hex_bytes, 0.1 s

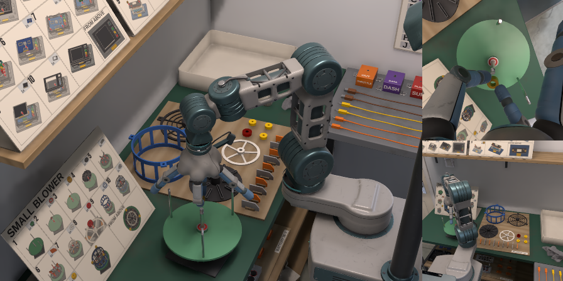R -50 1165 1175, 0 100 1, -12 1 -99, 16, tips 0 -16 157, 120 0 142, 0 18 157, -117 0 144. Base. Camera 2218, -1 64 77, 100 2 0

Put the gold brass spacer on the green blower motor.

8037FE861826801803FF5800800800800800800800800800800800800800800800
